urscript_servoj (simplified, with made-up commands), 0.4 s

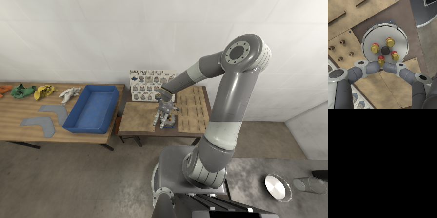R joints 22 40 50 126 -64 44 -97, 455 154 113, 0 0 -100, -88 48 0, 5, tips 0 -17 158, 30 125 157, 0 11 160, -30 124 157. Torso joints 845. Camera 10 159 875, 55 1 -84, 3 -100 0
servoj([0.3834, 0.6978, 0.8657, 2.2009, -1.1137, 0.7670, -1.6948])
rq_move(247)
set_thumb([0.000, -0.017, 0.158])
set_index([0.030, 0.125, 0.157])
set_middle([0.000, 0.011, 0.160])
set_ring([-0.030, 0.124, 0.157])
set_torso([0.845])

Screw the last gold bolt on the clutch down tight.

servoj([0.3670, 0.6871, 0.8457, 2.2006, -1.0915, 0.7529, -1.5791])
rq_move(255)
set_thumb([0.000, -0.013, 0.156])
set_index([0.030, 0.113, 0.166])
set_middle([0.000, 0.007, 0.158])
set_ring([-0.030, 0.113, 0.166])
